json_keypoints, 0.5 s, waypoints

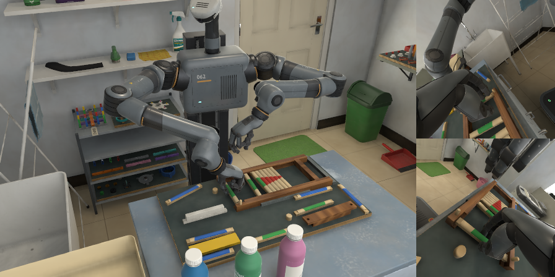R 500 -49 920, 2 -1 -100, -18 98 -1, 12, tips 16 32 123, 25 61 124, 6 60 124, -14 43 57. L 401 20 1031, 0 -1 -100, -14 99 -1, 22, tips 17 -27 124, 25 -66 125, 6 -66 125, -13 -40 67. Base. Camera 1466 -337 1748, -84 18 -52, 23 97 -2
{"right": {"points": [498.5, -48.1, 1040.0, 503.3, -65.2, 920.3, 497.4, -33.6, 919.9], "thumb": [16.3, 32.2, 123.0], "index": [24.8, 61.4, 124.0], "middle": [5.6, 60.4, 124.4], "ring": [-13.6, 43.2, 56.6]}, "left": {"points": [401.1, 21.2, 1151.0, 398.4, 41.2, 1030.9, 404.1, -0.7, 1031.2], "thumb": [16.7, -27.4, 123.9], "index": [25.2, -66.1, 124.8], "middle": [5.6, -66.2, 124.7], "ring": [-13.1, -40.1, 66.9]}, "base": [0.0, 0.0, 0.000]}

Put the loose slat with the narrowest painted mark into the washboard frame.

{"right": {"points": [490.7, -6.2, 1040.2, 495.1, -23.1, 920.4, 489.3, 8.1, 920.0], "thumb": [16.2, 32.0, 123.1], "index": [24.8, 61.3, 124.0], "middle": [5.6, 59.9, 124.0], "ring": [-13.5, 43.3, 56.6]}, "left": {"points": [401.5, 21.7, 1151.2, 398.5, 41.4, 1030.9, 404.6, -0.5, 1031.4], "thumb": [16.8, -27.9, 123.9], "index": [25.4, -65.4, 124.8], "middle": [5.6, -65.6, 124.7], "ring": [-13.1, -40.1, 67.2]}, "base": [-0.2, 0.0, 0.000]}
